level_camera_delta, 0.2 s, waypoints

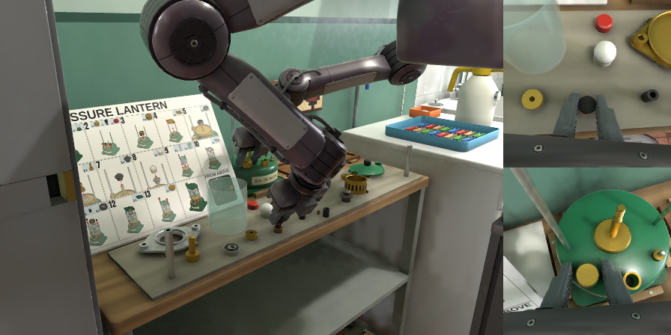R -13 342 1030, -27 80 53, 89 0 46, 34. L 60 388 785, -32 81 49, 84 0 54, 20. Base. Camera 433, 0 33 94, 100 0 0

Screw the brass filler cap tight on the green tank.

R502501500499446500500 L500501501500500500495 B500500500
